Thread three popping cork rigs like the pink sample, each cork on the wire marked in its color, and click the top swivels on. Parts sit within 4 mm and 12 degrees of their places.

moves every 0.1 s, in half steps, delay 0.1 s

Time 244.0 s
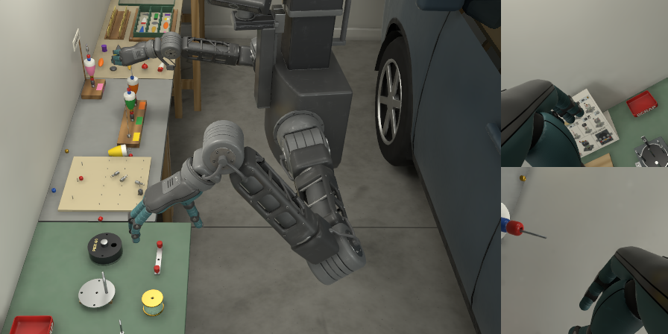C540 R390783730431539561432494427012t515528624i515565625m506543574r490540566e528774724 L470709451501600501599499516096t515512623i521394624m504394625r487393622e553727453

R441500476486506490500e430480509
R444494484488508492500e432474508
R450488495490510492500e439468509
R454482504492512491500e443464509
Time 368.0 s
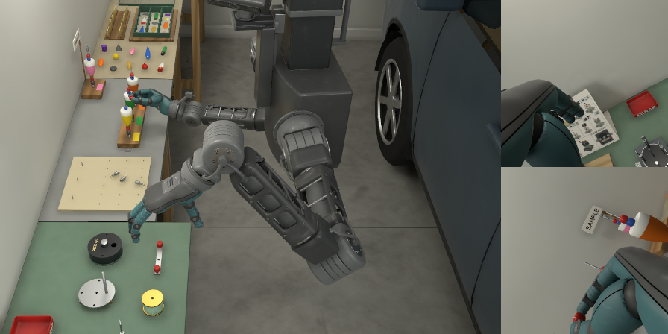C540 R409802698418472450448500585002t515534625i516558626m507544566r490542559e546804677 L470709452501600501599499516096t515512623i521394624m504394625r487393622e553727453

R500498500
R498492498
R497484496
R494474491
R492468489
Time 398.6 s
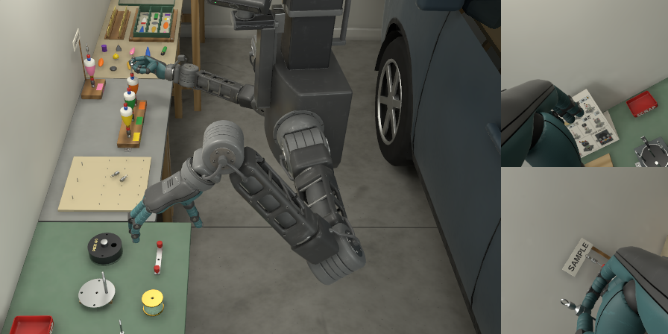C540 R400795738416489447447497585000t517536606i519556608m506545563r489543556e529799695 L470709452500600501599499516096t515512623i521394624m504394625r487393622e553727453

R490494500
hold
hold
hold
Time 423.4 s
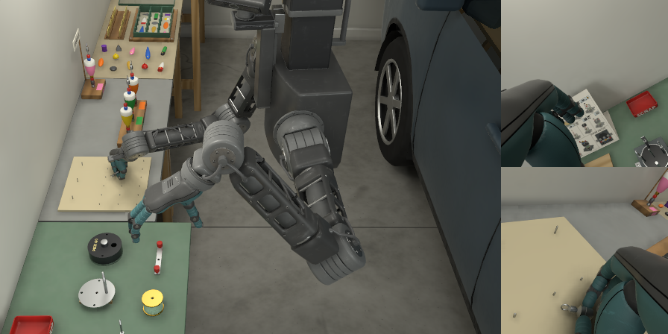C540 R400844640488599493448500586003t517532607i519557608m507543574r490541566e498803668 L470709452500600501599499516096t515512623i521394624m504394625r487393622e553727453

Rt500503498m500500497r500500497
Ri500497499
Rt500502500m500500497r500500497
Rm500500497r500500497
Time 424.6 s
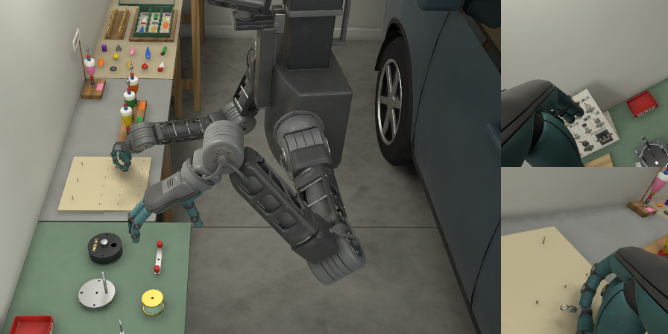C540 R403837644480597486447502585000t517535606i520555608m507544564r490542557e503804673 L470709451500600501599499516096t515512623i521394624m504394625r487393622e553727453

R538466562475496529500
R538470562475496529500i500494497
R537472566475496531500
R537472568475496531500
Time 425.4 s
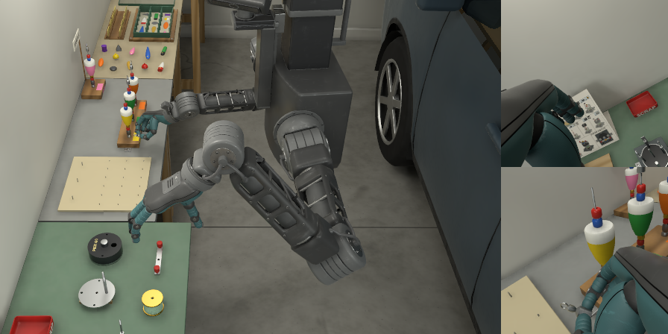C540 R417824670445569453440507580001t518534606i519555608m507545563r490543555e543794700 L470709451500600501599499516096t515512623i521394624m504394625r487393622e553727453

R525482571475496531500
R521484571475496531500
R518484574475496531500
R512486575473496531500
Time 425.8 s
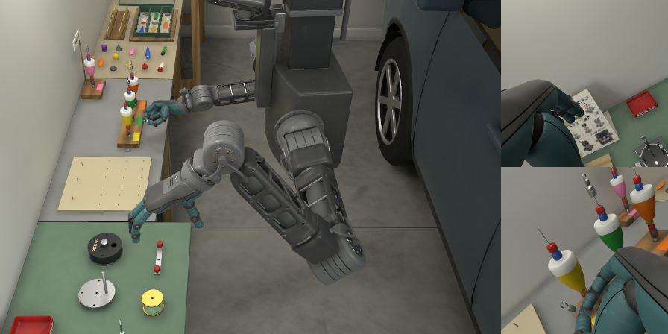C540 R421819684435546440436508576001t518534606i519555608m507545563r490543555e557784706 L470709451500600501599499516096t515512623i521394624m504394625r487393622e553727453

R504488575473496531500
R501482573475496531500
R503474569475496531500
R503462560475496531500
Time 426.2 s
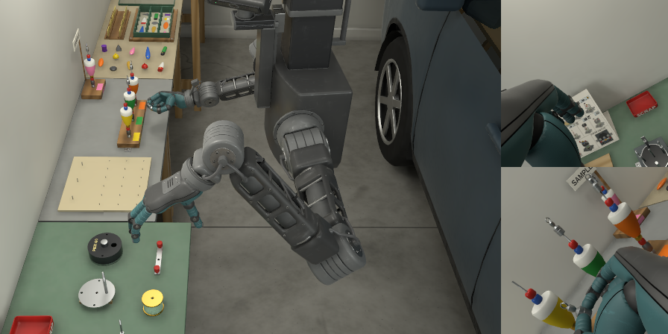C540 R422815699430520432432507573001t518534606i519555608m507545563r490543555e558777713 L470709451500600501599499516096t515512623i521394624m504394625r487393622e553727453

R502452553475496531500e487490517
R497452537479496528500e487500508
R491462518482496522500e484508501
R486474503486498515500e483512497
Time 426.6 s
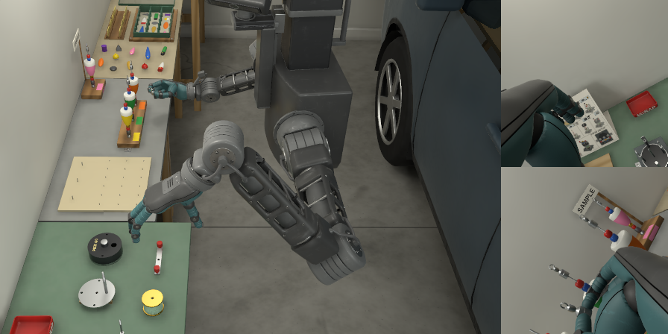C540 R422805709430493428428505569001t518534606i519555608m507545563r490543555e555774717 L470709452501600501599499516096t515512623i521394624m504394625r487393622e553727453

R484486493492500510500
R488496490495500505500
R495500493498500502500
hold
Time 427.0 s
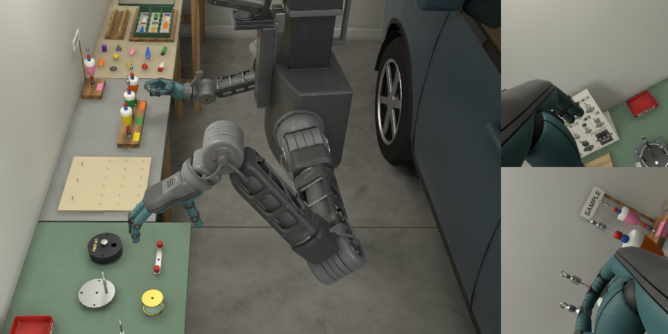C540 R420802708432485429427504568001t518534606i519555608m507545563r490543555e552776717 L470709451501600501599499516096t515512623i521394624m504394625r487393622e553727453

hold
R500500500
R498498500
R493492493
R485482484498500502500
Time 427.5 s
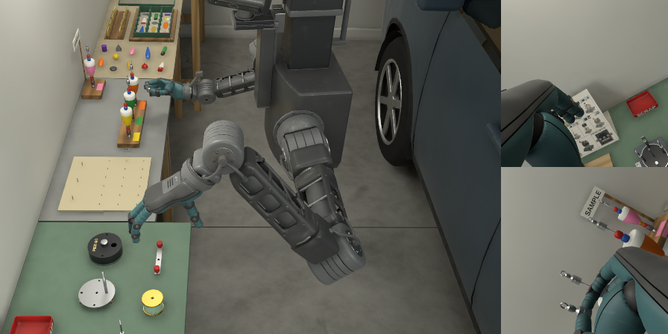C540 R419801708432485429427504569001t518534606i519555608m507545563r490543555e552776716 L470709452501600501599499516096t515512623i521394624m504394625r487393622e553727453

R475474474497500505500
R467470467495500507500
R464472462495500507500
R462474460497500507500
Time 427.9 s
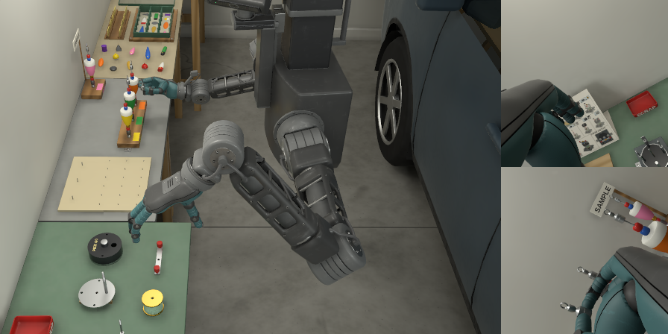C540 R414796702432481429427503568001t518534606i519555608m507545563r490543555e550779715 L470709452501600501599499516096t515512623i521394624m504394625r487393622e553727453

R460482459497498507500
R459492457497498507500
R457502455495500507500
R459506457495500507500
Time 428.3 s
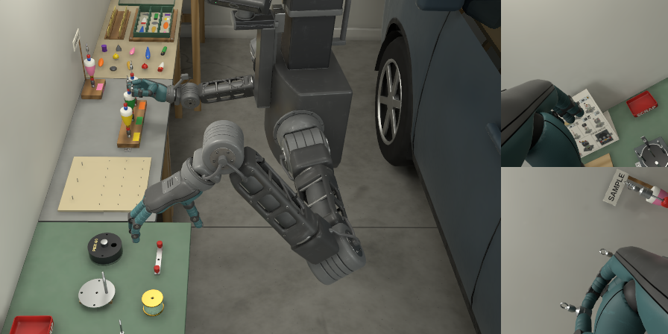C540 R406793693434476429427501568001t518534606i519555608m507545563r490543555e544786711 L470709452501600501599499516096t515512623i521394624m504394625r487393622e553727453

R472508471
R487508486500500502500
R497506496
hold
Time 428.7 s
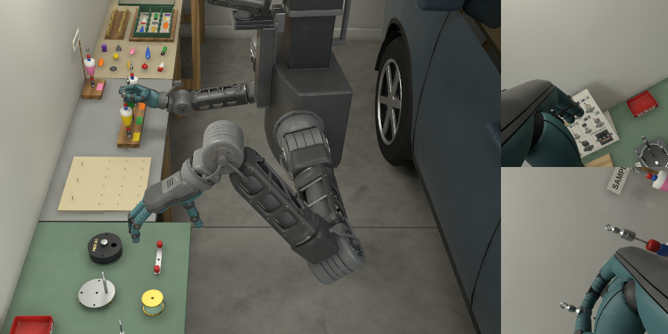C540 R401794688435473429427500568001t518534606i519555608m507545563r490543555e538791706 L470709452501600501599499516096t515512623i521394624m504394625r487393622e553727453

hold
hold
R500502502
R500506502t499505498i501493496
R500506502
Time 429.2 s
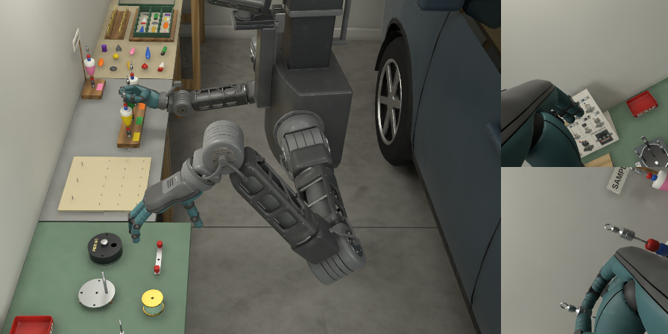C540 R401794688435473429427500568001t518534606i519555608m507545563r490543555e537791706 L470709452501600501599499516096t515512623i521394624m504394625r487393622e553727453

R500506500
R500506500
R500506500
hold
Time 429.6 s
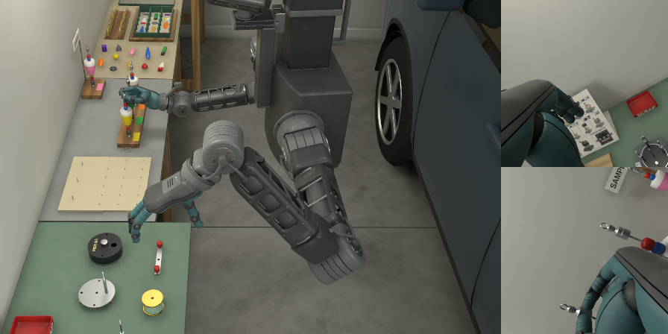C540 R401796688435473429427500568001t517534607i519555608m507545563r490543555e537791706 L470709452501600501599499516096t515512623i521394624m504394625r487393622e553727453

hold
R500500500
hold
Rt501507497i502492495
R500504500t501510495i502490493r500500501
R500508500
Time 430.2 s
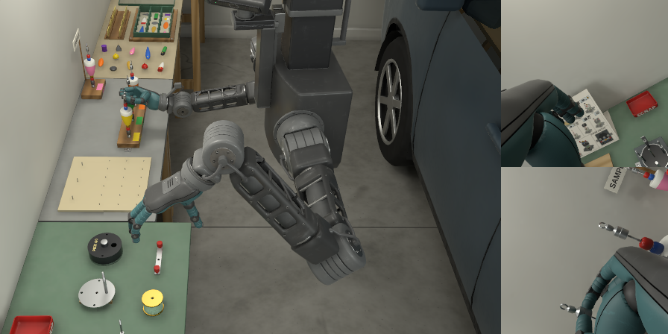C540 R401796688435473429427500568001t517534607i519555608m507545563r490543555e537791706 L470709452501600501599499516096t515512623i521394624m504394625r487393622e553727453

R500510500t501511495i502489493
R502510500
R502514500500500500500t501512494i503488492
R502514500t501514493i503486491
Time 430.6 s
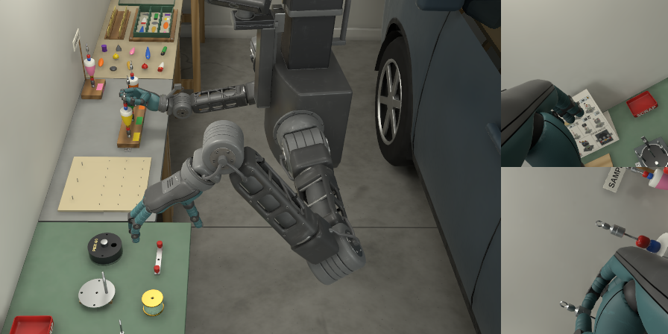C540 R401797688435473429426500568000t518535606i519555608m507545563r490543556e537792706 L470709452500600501599499516096t515512623i521394624m504394625r487393622e553727453

R502516500t501516491i504484489
R504516499t500518489i504482487
R504516499t500521487i504481485r500500499
Rt500522485i505479483
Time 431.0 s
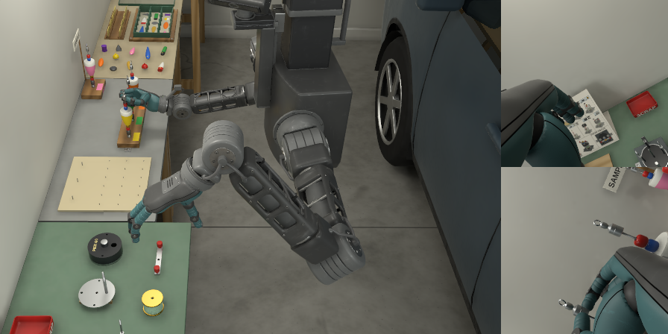C540 R401798688435472429426499568000t520535607i519554608m507545563r490543556e536792705 L470709452500600501599499516096t515512623i521394624m504394625r487393622e553727453

hold
hold
R504508499t499512493i502488492
R504504499t500499500i500499500
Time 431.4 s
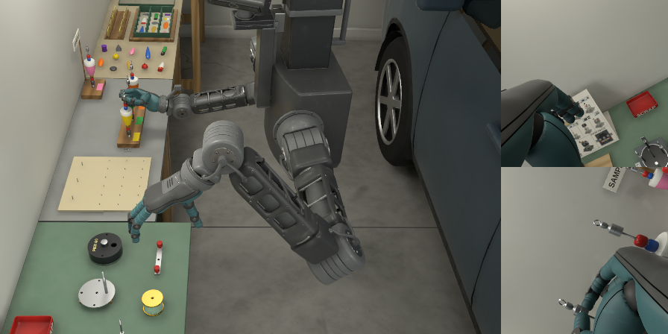C540 R401798688435472429426499568000t520535607i519555608m507545563r490543555e536792705 L470709452500600501599499516096t515512623i521394624m504394625r487393622e553727453

Rt500498500i500502500
R502502500t500496500i499504500
Rt499490500i499512499m500499503r500499503
Rt498492500i498512499m500499506r500499505
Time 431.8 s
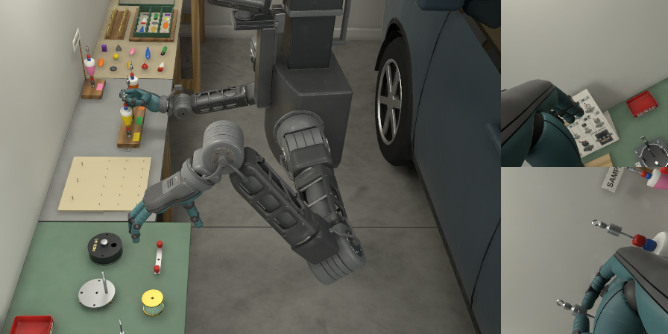C540 R401798688435473429426500568005t520532607i519558609m507545563r490543555e537792706 L470709452501600501599499516096t515512623i521394624m504394625r487393622e553727453

Rt498497499i499507499r500499505
Ri499501500m499500506r500499505
Rm499500505r500499505
Rm500500504r500499504
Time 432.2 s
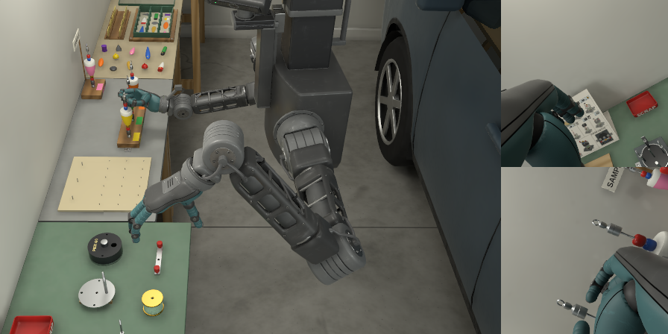C540 R401798688435473429427500568014t518527606i517567608m506543571r490541562e537792706 L470709452500600501599499516096t515512623i521394624m504394625r487393622e553727453

Rm500500503r500499503
R503500504
R509498506
R522496510504500499500
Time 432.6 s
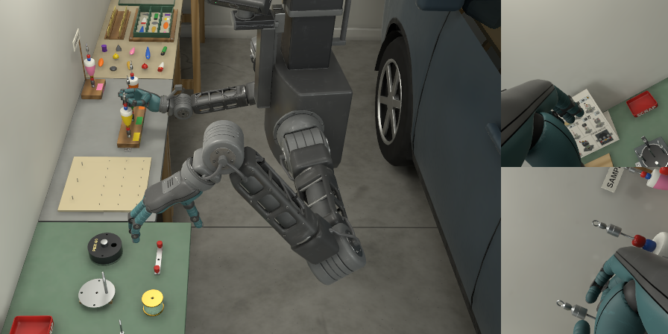C540 R402798688435473429427500568013t518527606i517567608m506543574r490540566e537792706 L470709451500600501599499516096t515512623i521394624m504394625r487393622e553727453

R535498512510500498500
R540498507522498496500
R541498501531498494500
R538498495537498493500
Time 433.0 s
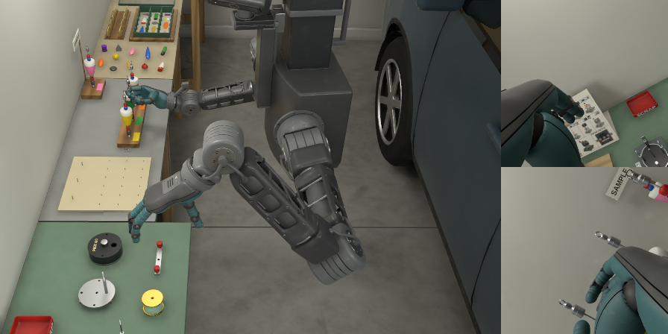C540 R409798690435482426426494567013t518527606i517567608m506543574r490540566e543788708 L470709451501600501599499516096t515512623i521394624m504394625r487393622e553727453

R539502489539498493500
R538502485539496493500
R536496483538496495500
R531486482538498495500
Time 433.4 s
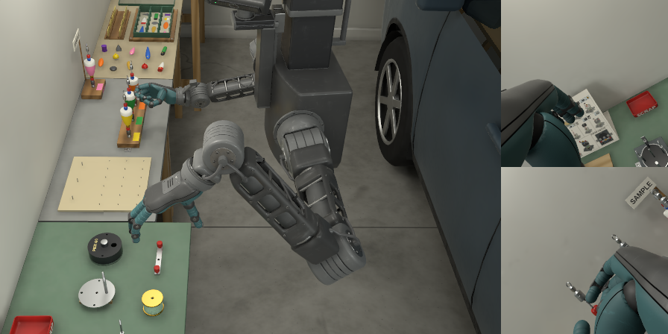C540 R417799687436506424424479562013t518527606i517567608m506543574r490540566e551781713 L470709451500600501599499516096t515512623i521394624m504394625r487393622e553727453

R525476481537498493500
R512466486539498493500
R499460492539496493500
R487458496539496493500
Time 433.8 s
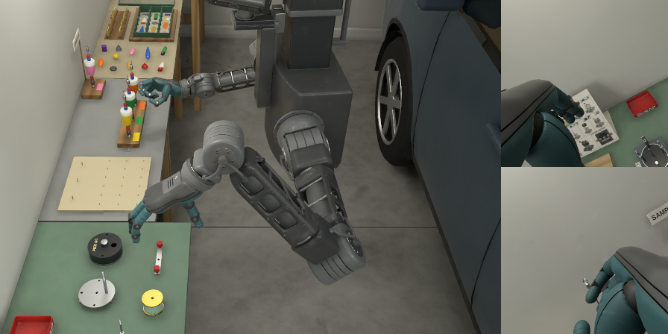C540 R421794684437530428422466554013t518527606i517567608m506543574r490540566e557774716 L471709451501600501599499516096t515512623i521394624m504394625r487393622e553727453

R481460497537498493500
R473464497537498493500
R469468498537498493500
R465470498539498493500
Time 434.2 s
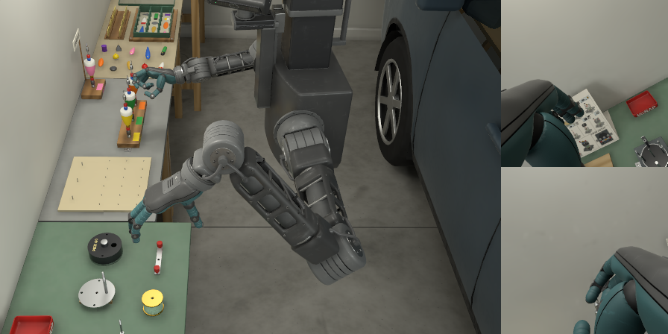C540 R417787684441552438420457541013t518527606i517567608m506543574r490540566e553764725 L471709451501600501599499516096t515512623i521394624m504394625r487393622e553727453

R465472498539498493500e443436543
R463476497537496493500e438436540
R461478497537498493500e438448530
R461480497539498493500e439462520
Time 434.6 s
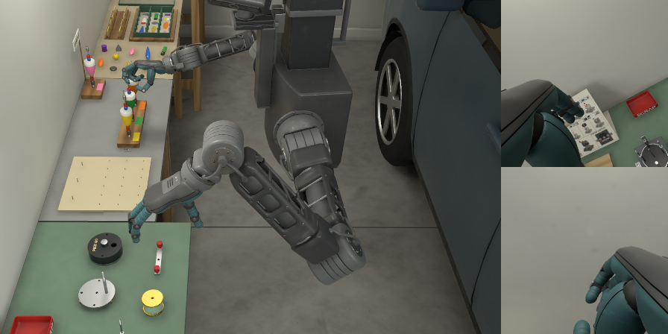C540 R409783684445570454417452527013t518527606i517567608m506543574r490540566e541751733 L470709452501600501599499516096t515512623i521394624m504394625r487393622e553727453

R463480497540498495500e441470513
R461482497540498495500e443476511
R461482497539498493500e440480507
R457482496537498493500e434474504
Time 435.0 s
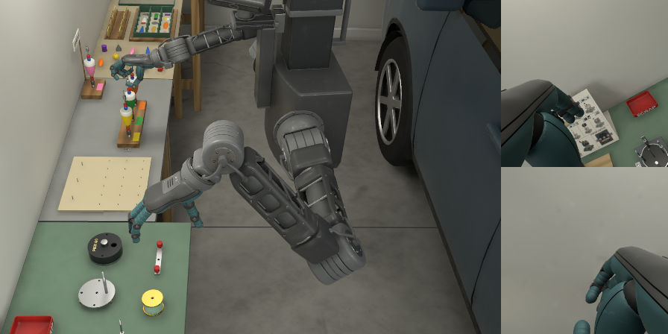C540 R401779684448582476414450512013t518527606i517567608m506543574r490540566e529745737 L470709452501600501599499516096t515512623i521394624m504394625r487393622e553727453

R455484498537498493500e429460503
R455484500531498494500
R459486499522498496500
R475492498510500498500
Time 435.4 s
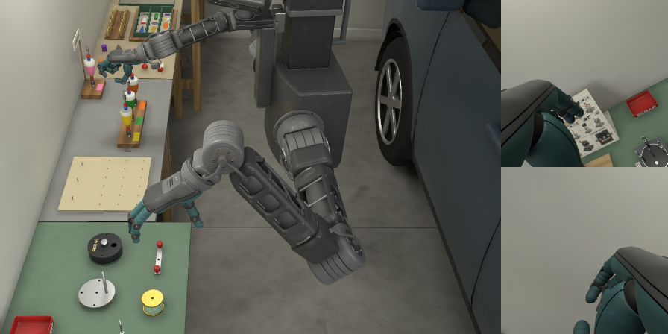C540 R392776685452588496412452498013t518527606i517567608m506543574r490540566e514737737 L470709452501600501599499516096t515512623i521394624m504394625r487393622e553727453

hold
hold
hold
hold
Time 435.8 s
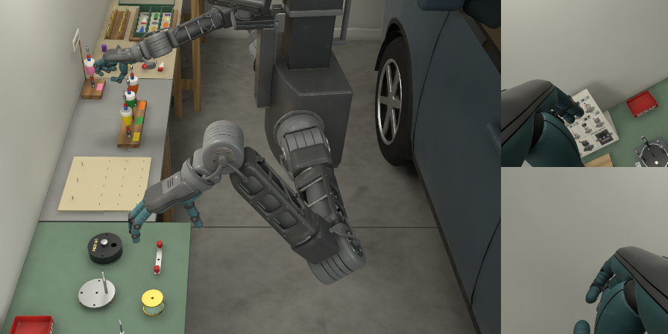C540 R390775685453588498412453497013t518527606i517567608m506543574r490540566e510733737 L470709452501600501599499516096t515512623i521394624m504394625r487393622e553727453

R500500500t513507503i500506503m500500502r500500501
Rt535524500i497534509m498512532r500499516
Rt545542489i502556503m497555551r497525548
Rt534554475i506563485m498599528r493577547
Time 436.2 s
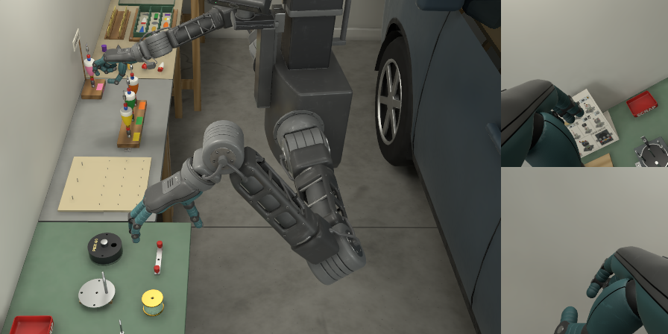C540 R390775685453588498412453497012t543541609i515589617m505547596r490538577e510733737 L470709452501600501599499516096t515512623i521394624m504394625r487393622e553727453

Rt507554468i510537484m500595493r493597516
Rt490538474i508515490r496573486
Rt490517488i505507494m501515488
Rt491505499i502505495m501505495r500510491
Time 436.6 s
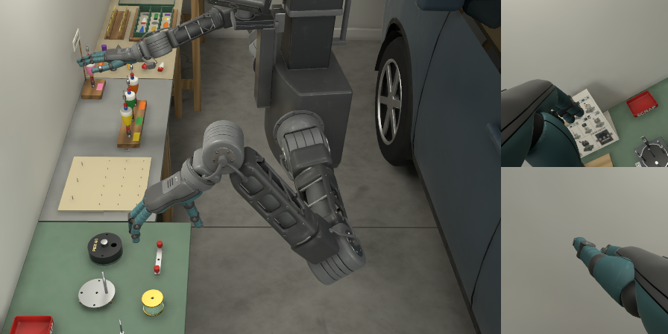C540 R390775685453588498412453497029t561601574i525639602m504650605r483636606e510733737 L470709452500600501599499516096t515512623i521394624m504394625r487393622e553727453

R500502500r500507493
R500512500t496501501m500502498
R500528500i500499500
R500554500i501503496
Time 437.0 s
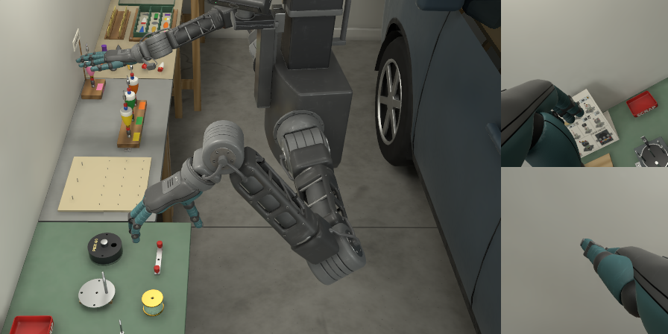C540 R390777685453588498412453497028t555604575i526641601m505653602r483645598e510733737 L470709452501600501599499516096t515512623i521394624m504394625r487393622e553727453

R500574500
R500586500
R500588502i500503496
R500588502502500500500i500499500e439458481
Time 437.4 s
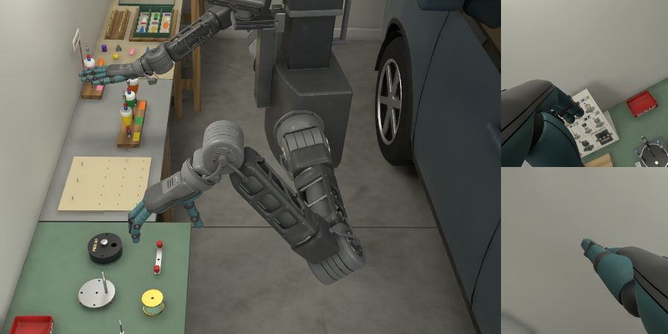C540 R390792685453588498412453497028t555604575i527641600m504653602r483645597e505729736 L470709452501600501599499516096t515512623i521394624m504394625r487393622e553727453

R502584500i500503496e432460476
R500560498500500500500e445474478
R500536498e465486484
R500520500e478488490
